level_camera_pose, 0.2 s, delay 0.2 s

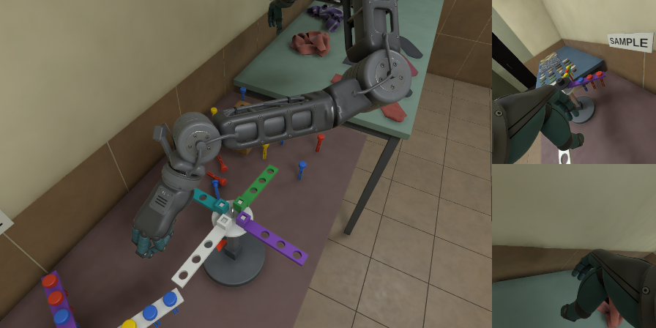R 128 549 1265, 0 100 0, -29 0 96, 60, tips 15 9 124, 21 84 125, 4 84 125, -12 85 122. L -159 534 297, -8 100 4, 52 1 86, 33, tips 15 -23 124, 24 -71 125, 6 -71 125, -10 -40 66. Base. Camera 797, 1 74 67, 100 -2 0
R532637566500600500471500596060t500500500i500500500m500500500r500500500 L460633324492600504552501586033t500500500i500500500m500500500r500500500 B500500500

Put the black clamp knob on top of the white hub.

Rt501500500 L457630330492600503551501586045t500506500i500494500m500494500
